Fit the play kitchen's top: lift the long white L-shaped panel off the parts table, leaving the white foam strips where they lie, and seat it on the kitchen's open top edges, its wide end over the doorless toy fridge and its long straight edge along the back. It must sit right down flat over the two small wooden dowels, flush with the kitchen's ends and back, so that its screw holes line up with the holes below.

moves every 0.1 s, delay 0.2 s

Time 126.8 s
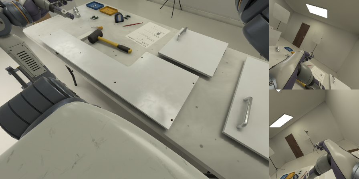C557 R541515333455524586579466551096t515488623i521606624m504606625r487607622l472604602e614549256 L444542368592527529520530407096t515512623i521394624m504394625r487393622l472396602e421616310 E538557

hold
R500497500 L500497500
R500491500e500491500 L500491500e500491500
R500482500e500482500 L500482500e500482500
R500474500e500475500 L500475500e499475501
R500473499e499475501 L500473499e497474502
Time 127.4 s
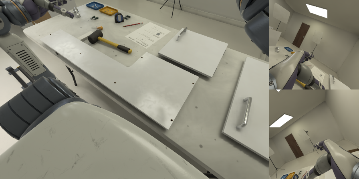C557 R541514334454524586579466551096t515488623i521606624m504606625r487607622l472604602e614549256 L444542368592527529521530407096t515512623i521394624m504394625r487393622l472396602e420616310 E538557

R500476500e499477501 L500475500e499476501
R500476500e500477500 L500476500e500476501
R500479500e500478500 L500479500e501478499
R500483500e501480499 L500484500e504482496
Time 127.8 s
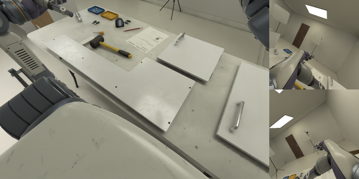C557 R541514334455524586579466551096t515488623i521606624m504606625r487607622l472604602e614549257 L444541368592527529520530407096t515512623i521394624m504394625r487393622l472396602e420616310 E538557

L500493500
hold
hold
hold
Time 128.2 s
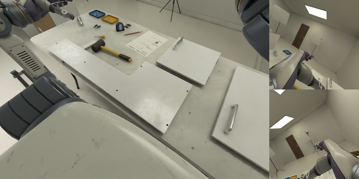C557 R541515334454524586579466551096t515488623i521606624m504606625r487607622l472604602e614549257 L444543368592527529520530407096t515512623i521394624m504394625r487393622l472396602e421616310 E538557

hold
hold
B500503503
B500513511
B500526522
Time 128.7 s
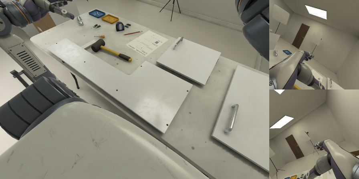C557 R541515334454524586579466551096t515488623i521606624m504606625r487607622l472604602e614549256 L444542368592527529521530407096t515512623i521394624m504394625r487393622l472396602e421616310 E538557

B500539533
B501550542
B503559550
B505565554
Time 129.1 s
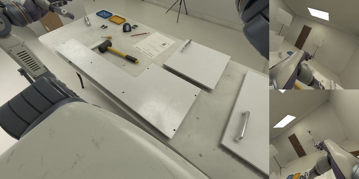C557 R541515334454524586579466551096t515488623i521606624m504606625r487607622l472604602e613549257 L444542368592527529521531407096t515512623i521394624m504394625r487393622l472396602e420616310 E538557

B508567556
B510566556
B512562554
B514555549
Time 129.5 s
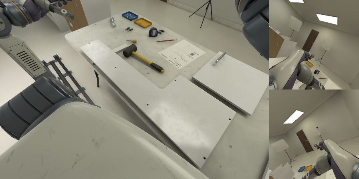C557 R541515334454524586579466551096t515488623i521606624m504606625r487607622l472604602e614549256 L444542368592527529521530407096t515512623i521394624m504394625r487393622l472396602e421616310 E538557

B513546541
B511536532
B509524522
B504511511
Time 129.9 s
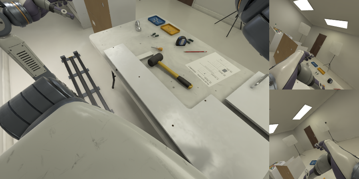C557 R541515334455524586579466551096t515488623i521606624m504606625r487607622l472604602e614548256 L444543368592527529521530407096t515512623i521394624m504394625r487393622l472396602e421616309 E538557

hold
hold
R501499497
hold
